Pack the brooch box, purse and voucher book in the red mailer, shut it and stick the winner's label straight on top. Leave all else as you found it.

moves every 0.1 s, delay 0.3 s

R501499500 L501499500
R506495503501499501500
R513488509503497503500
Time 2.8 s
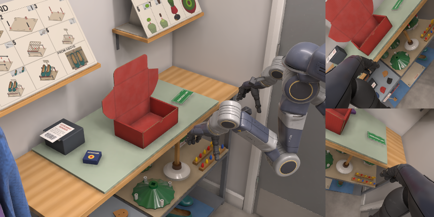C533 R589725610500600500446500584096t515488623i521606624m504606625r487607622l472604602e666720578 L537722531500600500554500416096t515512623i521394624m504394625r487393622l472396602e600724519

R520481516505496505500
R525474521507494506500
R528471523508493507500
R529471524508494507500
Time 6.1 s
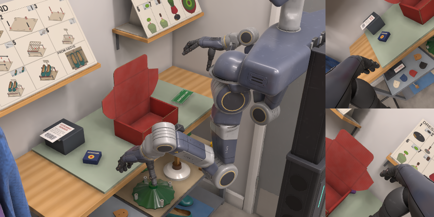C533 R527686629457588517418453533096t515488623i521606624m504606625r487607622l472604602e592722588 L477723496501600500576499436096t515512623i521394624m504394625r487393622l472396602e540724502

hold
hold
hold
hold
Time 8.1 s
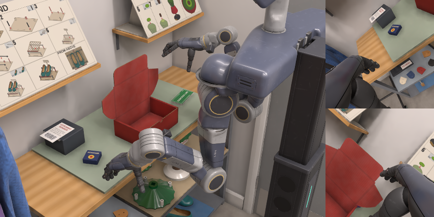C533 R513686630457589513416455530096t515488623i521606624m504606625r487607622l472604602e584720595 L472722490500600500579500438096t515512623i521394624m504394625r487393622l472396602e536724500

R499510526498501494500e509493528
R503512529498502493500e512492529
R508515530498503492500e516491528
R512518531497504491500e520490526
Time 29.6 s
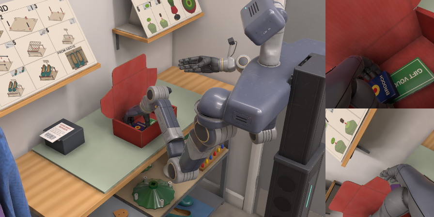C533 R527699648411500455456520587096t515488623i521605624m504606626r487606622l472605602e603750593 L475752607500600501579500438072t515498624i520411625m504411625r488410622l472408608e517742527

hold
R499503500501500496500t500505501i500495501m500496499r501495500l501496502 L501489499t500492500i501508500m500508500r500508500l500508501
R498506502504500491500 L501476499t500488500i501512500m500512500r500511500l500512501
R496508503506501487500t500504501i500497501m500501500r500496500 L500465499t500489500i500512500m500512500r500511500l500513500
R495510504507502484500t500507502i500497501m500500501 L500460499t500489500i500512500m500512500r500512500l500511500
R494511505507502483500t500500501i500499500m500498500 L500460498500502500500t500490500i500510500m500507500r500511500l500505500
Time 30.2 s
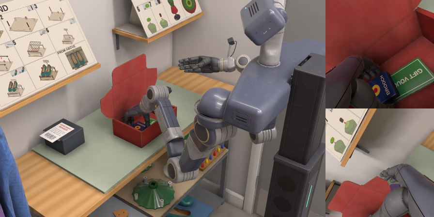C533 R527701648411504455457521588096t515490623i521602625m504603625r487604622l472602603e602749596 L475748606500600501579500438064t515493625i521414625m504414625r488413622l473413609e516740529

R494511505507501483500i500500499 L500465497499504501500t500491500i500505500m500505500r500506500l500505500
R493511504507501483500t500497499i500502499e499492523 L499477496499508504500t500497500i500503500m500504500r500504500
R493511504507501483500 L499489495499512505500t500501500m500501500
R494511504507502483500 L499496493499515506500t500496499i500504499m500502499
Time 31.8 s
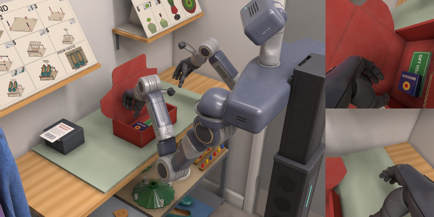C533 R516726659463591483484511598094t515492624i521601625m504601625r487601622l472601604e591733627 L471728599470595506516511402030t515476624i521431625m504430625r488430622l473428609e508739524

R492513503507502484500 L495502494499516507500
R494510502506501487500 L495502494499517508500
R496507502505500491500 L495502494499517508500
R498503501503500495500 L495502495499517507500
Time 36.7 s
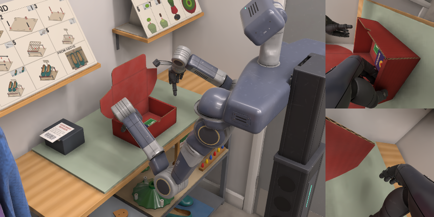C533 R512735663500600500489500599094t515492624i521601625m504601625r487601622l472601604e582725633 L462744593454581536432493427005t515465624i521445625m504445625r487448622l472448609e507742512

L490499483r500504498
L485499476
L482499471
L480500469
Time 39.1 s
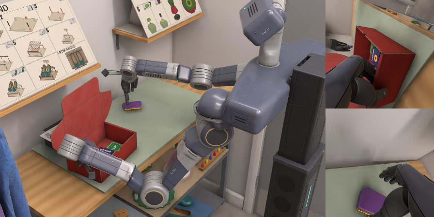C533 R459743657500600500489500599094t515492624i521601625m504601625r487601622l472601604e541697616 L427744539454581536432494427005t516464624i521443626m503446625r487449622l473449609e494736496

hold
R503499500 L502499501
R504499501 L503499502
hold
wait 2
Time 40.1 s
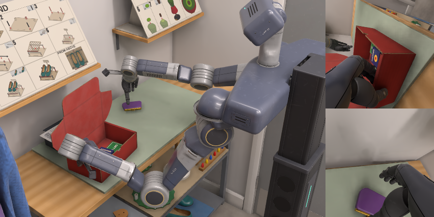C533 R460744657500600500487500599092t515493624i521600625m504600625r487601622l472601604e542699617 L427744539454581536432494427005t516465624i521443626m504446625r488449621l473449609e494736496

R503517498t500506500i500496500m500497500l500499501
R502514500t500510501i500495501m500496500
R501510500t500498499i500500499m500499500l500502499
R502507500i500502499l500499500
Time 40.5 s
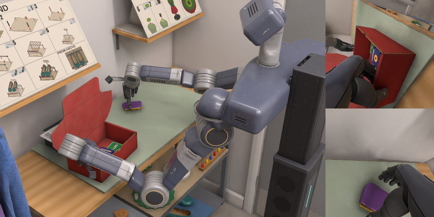C533 R461752656500600500479500598082t515500625i521596626m504597625r487597622l472598605e545705618 L427744540454581536432494427005t516465624i521444626m504446625r488449621l473449609e494736496

R502503499i500503499
Rl500498501
R502500500
Rt500505500i500495500m500496500r500496500l500487503
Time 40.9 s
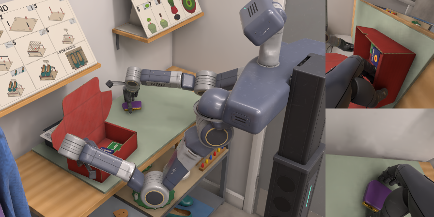C533 R461755656500600500479500598082t515499624i521595625m504596625r487597622l472597606e545706617 L427744540454581536432494427005t516465624i521443626m504446625r488449621l473449609e494736496

Rt500506500m500495500r500495500
Rt500506500i500495500m500495500r500495500l500489502
Rt500506500i500494500m500495500r500495500l500493501
Rt500506500i500494500m500495500r500495500l500494500 Lt497487496i499512496m500502499r500501500
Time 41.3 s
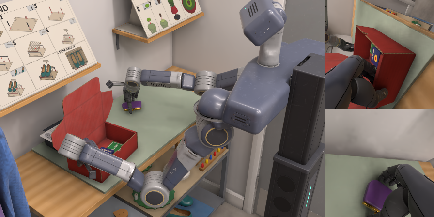C533 R461755656500600500479500598075t515502624i521591625m504594625r487593622l472585609e545706617 L427744540454581536432494427005t516465624i521443626m504446625r488449621l473449609e494736496

Rt500505500i500494500m500495500r500495500l500495500
Rt500505500i500494500m500495500r500495500l500495500
Rt500505500i500495500m500495500r500495500l500494500
Rt500500501i500499500m500495500r500495500
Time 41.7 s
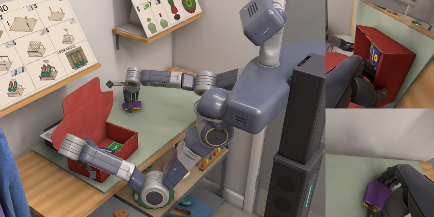C533 R461755656500600500479500598065t515508624i521585625m504590625r487587621l472578609e545706617 L427744540454581536432494427005t516465624i521444626m504446625r487449622l473449609e494736496

Rm500495500r500495500l500495500
Rm500495500r501500500l500495500
Rt500498499m500495500r500501500l500495500
Rm500501500r500499500l500503500
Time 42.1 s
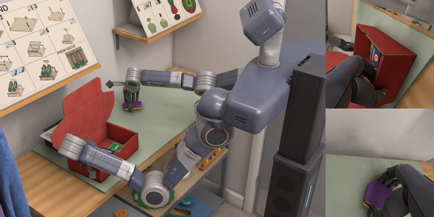C533 R461755656500600500479500598060t515509625i521584625m504584625r487583622l472572609e545706617 L427744540454581536432494427005t515465624i521444626m504446625r487449622l473449609e494736496

Rt500505500i500497500m500499500r500499500l500511500
Rt501511500i500494500m500498500
Rt501516499i500490499m500495499r500498500l501505500
hold
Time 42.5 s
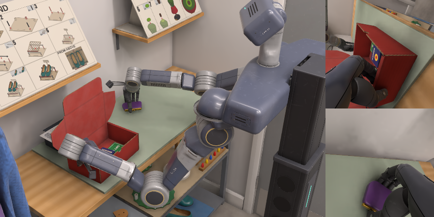C533 R461755656500600500480500598061t515507624i521584625m504583625r487582622l472573609e545706617 L427744540454581536432494427005t515465624i521444626m504446625r487449622l473449609e494736496

R502499500t500514498i500490499m500493499r500497500l500498500
R502498500t500514499
Rr500497500
R501498500t500515499m500495500
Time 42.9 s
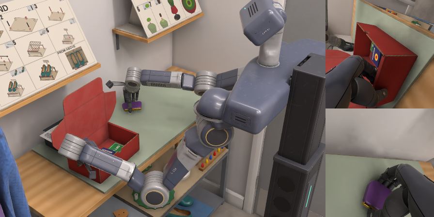C533 R461755656500600500479500598056t515510624i521582625m504582625r488582622l473578609e545706617 L427744540454581536432494427005t515465624i521444626m504446625r487449622l473449609e494736496

Lt498486495m500501499r501503499
hold
R502498500
hold
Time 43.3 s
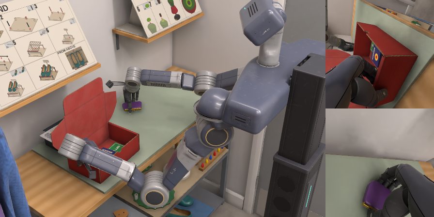C533 R461755656500600500480500598056t515510624i521581625m504581625r487581622l472577609e545706617 L427744540454581536432494427005t515465624i521445626m504446625r488449622l473449609e494736496

R502498500
R502493500
R502487499500499501500
R504481497500498501500
R507478494500497500500
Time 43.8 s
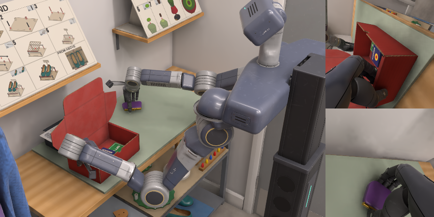C533 R461754656500600500479500598056t515510624i521581625m504581625r487581622l472577609e545706617 L427744540454581536432494427005t515465624i521445626m504446625r488449622l473449609e494736496

R513477486499493501500e514509513
R519479478499489503500e524518516 L502499501
R525480472499486503500 L507499507500501500500
R527480468499484503500 L512499516
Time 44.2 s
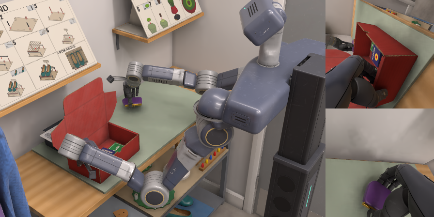C533 R462746653499600500475500597056t515510624i521581625m504581625r487581622l472577609e549708622 L427744540454581536432494427005t515465624i521445626m504446625r488449622l473449609e494736496

R528481467499483504500 L517499524500502500500
R528481467499483504500 L520499528t499485495m500500501r500502499
R527481467499483503500 L521499530500502501500
R527481467499483503500e517511504 L521499530500503500500
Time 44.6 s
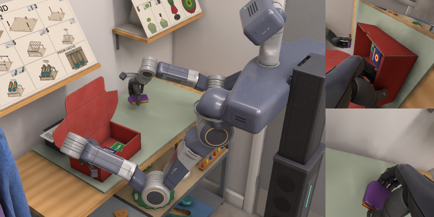C533 R472737641494600498455499589056t515510624i521581625m504581625r487581622l472577609e562718626 L430744544454581536431494428005t515466624i521445626m504446625r488449622l473449609e496738498

R527481467499483503500e516509504 L521499530500503500500m500504498
R525482469499484503500e513508501 L521499530500503500500
R521485475499487502500e509505500 L521499530
R516489482499490502500e506503500 L521499530500502500500
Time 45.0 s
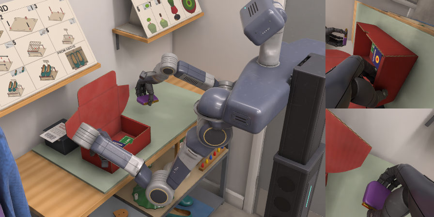C533 R483729626489599495434496575056t515510624i521581625m504581625r487581622l472577609e570724627 L439744557456581538429493430005t515466624i521445626m504446626r488449622l473449609e500740502

R508494490 L521499530500503500500
L521499530500503500500
R501500499t499515499 L521499530
L521499529501502500500
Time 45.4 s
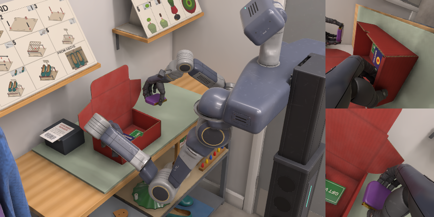C533 R491723616486599493422494562056t515510624i521581625m504581625r487581622l472577609e573726627 L448744571457582539426493433005t515466624i521445626m504447625r488449622l473449609e502741506

L521499529501503501500
R501499500 L520499527500503501500
L516499522500502500500
L511499516t500489497i499508497m500501499
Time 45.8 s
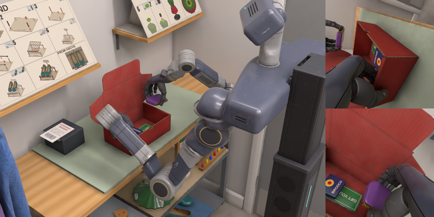C533 R491723616486599492422494562056t515510624i521581625m504581625r487581622l472577609e573726627 L457744584458581541424493435005t515466624i521445626m504447625r488449622l473449609e504741510

L506499508t500496499i500503499r500501500
L503499502t500501500i500499500m500499500r500499500l500499500
Lt500502500i500498500m500498500r500498500l500497500
Lt500503500i500496500m500496501r500496500l500496500
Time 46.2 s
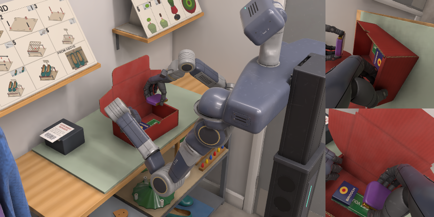C533 R491723616486599492422494562056t515510624i521581625m504581625r487581622l472577609e573726627 L463744593459581541423493437005t515466625i521445626m504446625r488449622l473449609e504741513

Lt500503499i500495500m500495500r500495500l500495500
Lt500508500i500489500m500488500r500483500l500485500
Lt500505500r500486500l500486500
Lt500502500r500491499l499490500
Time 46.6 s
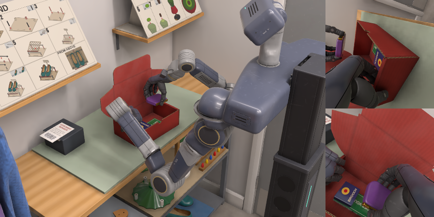C533 R491723616486599492422494562056t515510624i521581625m504581625r487581622l472577609e573726627 L463744593459581541423493437011t515469625i521442626m504444625r488446622l473446609e504741512

Lr500498499l500495500
Ll500498500
hold
L501498500
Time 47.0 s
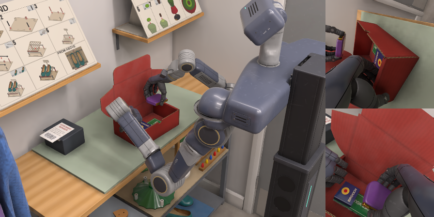C533 R491723616486599492422494562056t515510624i521581625m504581625r487581622l472577609e573726627 L463744593459581541423493437026t515474624i521432626m504433625r488433621l472431609e504741512

L501492500
L501484500
L501477499
L501473499
L501476500
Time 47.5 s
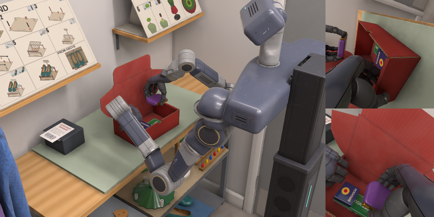C533 R491723616486599492422494562056t515510624i521581625m504581625r487581622l472577609e573726627 L463740593459581542423493437026t515474624i521432626m504433625r488433621l472430609e503740513

L501483500
L501491499
hold
hold
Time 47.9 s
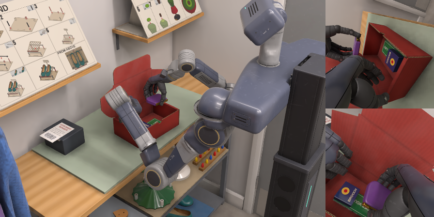C533 R491723616486599492422494562056t515510624i521581625m504581625r487581622l472577609e573726627 L463731593459581541423493437026t515474624i521432626m504433625r488433621l472430609e498736516

hold
L501499500
hold
R500499499
hold
R500499499t501515499m500495499
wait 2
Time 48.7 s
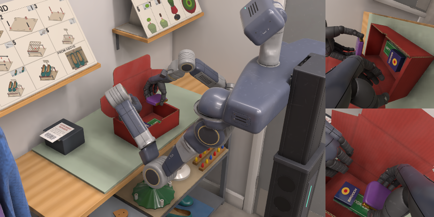C533 R491723616486599492422494562056t515510624i521581625m504581625r487581622l472577609e573726627 L463730593459581541423493437026t515474624i521432626m504433625r488433621l472430609e498736516

R500503504501503499500 L500497497501498496500t500504500i500497500m500496500r500496500l500496500
R498509508501506498500 L500495495501496492500t500512500i500488500m500488500r500487500l500488500
R497517508501506497500 L500494493502494488500t500520500i500480499m500482500r500482501l500480500
R497526507502505496500 L500492492502493485500t500525500i500475500m500479501r500477500l500478497
R498532504503503494500 L500492491502492484500t500524499i500476499m500475500r500478500l500480494
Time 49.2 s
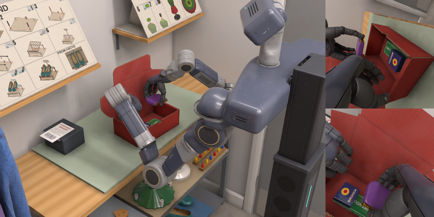C533 R491724617487599493424494564056t515510624i521581625m504581625r487581622l472577609e572726626 L463729592462583541424497435030t515476624i521431626m504430625r487430621l472428609e497736516

R499535501503501494500 L500492491503492485500t500520498m500479499r500479499l500486494
R499533499503500495500e506507496 L500492491503492485500i500492499m500486499l500492496
R501530499503500495500 L500492491502492484500i500495499l500495497
R501524500502500497500 L501492492502492484500l500498499
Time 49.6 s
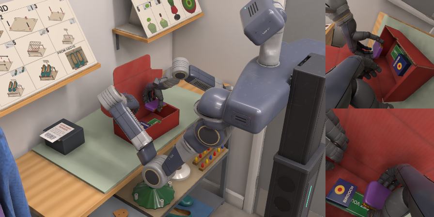C533 R489737620494600497427498569056t515510624i521581625m504581625r487581622l472577609e574730623 L463726589476588540433515427087t515504624i521401626m504403626r487403622l472402606e497735516

R501518499501500499500 L501492492502491484500
R501511499 L500493491502491485500
R501506500t500512499i499494500m500496499 L500493491503492485500
R501503500t500504500i500498500m500499500r500499500 L500493491503492484500
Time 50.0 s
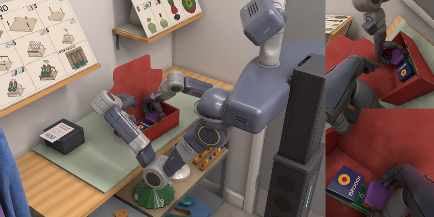C533 R489749620500600500427500569056t515510624i521581625m504581625r487581622l472577609e577733622 L464723586493591542448533421096t515512623i521394624m504393625r487393621l472396603e498736516

Rt500499500i500501500m500501500r500501500l500501500 L500493491502492484500
Rt500498500i500502500m500502500r500503500l500503500 L500493491502492485500
Rt500497500i500503500m500503500r500504500l500504500 L500493491503492485500
Rt500496500i500504500m500504500r500505500l500505500 L500493491503492484500
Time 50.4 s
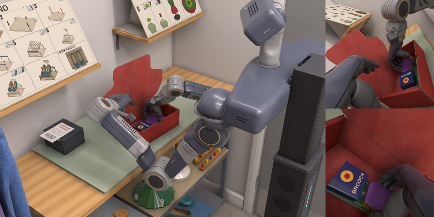C533 R489752620500600500427500569057t515509624i521581625m504581625r487581622l472577609e578733621 L464720582510589545469546417096t515512623i521394624m504393625r487393621l472396602e499737515

Rt500489500i500512500m500512500r500512500l500514498 L500493491502492484500
Rt500491500i500511500m500512500r500512500l501514498 L499493492502492485500
Rt500495500i500508500 L498494492502492485500
Rl500504499 L498494492503492484500
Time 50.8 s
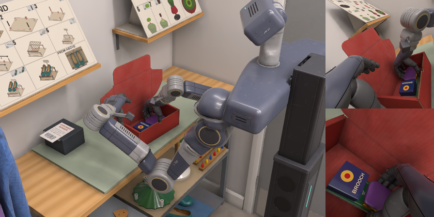C533 R489752620500600500427500569070t515503625i521588625m504587625r487588622l472585609e578733621 L464717578526582551495555416096t515512623i521394624m504393625r487393621l472396602e501739514

R501497500l500502499 L498493492503492484500
R501489500499500501500 L498493492502492485500
R501479500499500503500 L499494492502492485500
R502468500498500505500 L499494492502492485500
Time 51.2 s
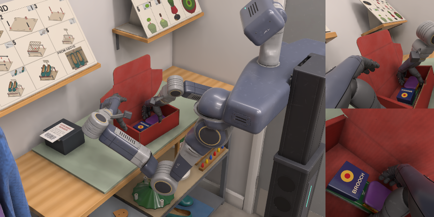C533 R489752620500600500427500569083t515498624i521596625m504596625r487596622l473595607e578733621 L463714575537573558516556419096t515512623i521394624m504393625r487393621l472396602e504741513

R502461499497500506500e493489510 L498494492502492484500
R503460499497499506500 L498494493503492484500
R504461498499498506500t500496500i500505500m500504500r500504500l500504498 L498494494503492485500
R508465492502496507500t500490499i500510499m500510500r500508500l499508496 L498495494502492485500
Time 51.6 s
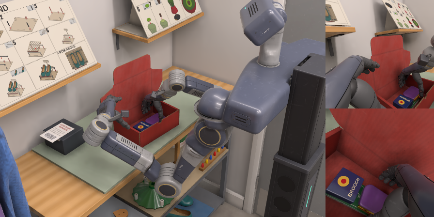C533 R489741620495600498427498569083t515498625i521596625m504596625r487597622l472597606e575730624 L462711572545561565538552424096t515512623i521394624m504393625r487393621l472396602e507742512

R511469487504493508500r500508500 L498494494502492484500
R514474484506490508500m500506500r500506500l500504498 L498494494502491484500
R515476483508489508500 L498495495503492485500
R513475485509489508500e506497507 L498495495503492485500
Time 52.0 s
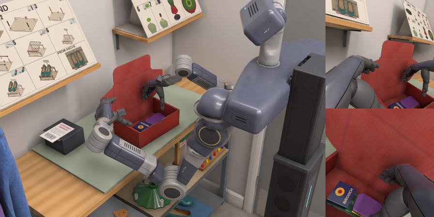C533 R491725617485599498425490565096t515491624i521604625m504603625r487602622l472602603e574728626 L461708569550547573559543432096t515512623i521394624m504393625r487393621l472396602e510744511

R509473489509488508500 L498494495502492485500
R503471494509488508500 L498495495502492485500
R498470498509489509500 L498495495503492484500
R493470501509489509500 L498494495503492484500
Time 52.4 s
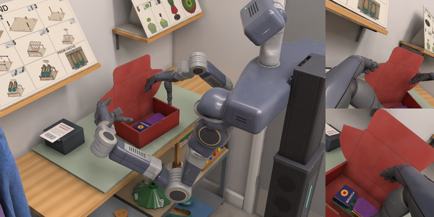C533 R496713611472596506418472550096t515488623i521606624m504606625r487607622l472604602e577727629 L459705567549532581576529442096t515512623i521394624m504393625r487393621l472396602e514746510

R487469503509488509500 L499494495502492485500
R482469506508488509500 L499495495502492485500
R480470508508490508500e498485511 L499495495503492484500
R482476506507492507500e498487509 L499494495503492484500
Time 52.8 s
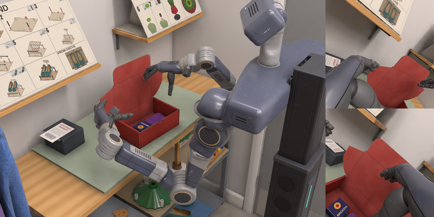C533 R493700611458590513415456529096t515488623i521606624m504606625r487607622l472604602e576723632 L458703566545517588588510453096t515512623i521394624m504393625r487393621l472396602e518747509

R487483504505494506500 L499494495502492485500
R494491502502496503500 L499495496502493488500
L500496497501496492500
L501498498500498496500
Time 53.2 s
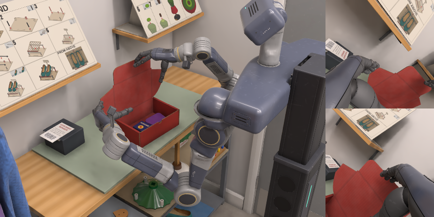C533 R484688614446582516418444510096t515488623i521606624m504606625r487607622l472604602e575717636 L456700563535503594593487466096t515512623i521394624m504393625r487393621l472396602e522748508

hold
hold
hold
hold
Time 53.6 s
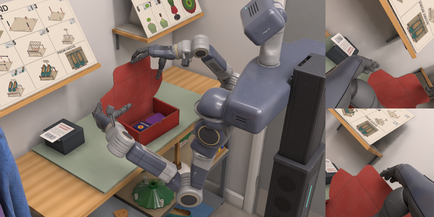C533 R483687614445582516418443509096t515488623i521606624m504606625r487607622l472604602e575717636 L456699563530500595593480470096t515512623i521394624m504393625r487393621l472396602e522748508

hold
L500500499
hold
R501499500 L501499499
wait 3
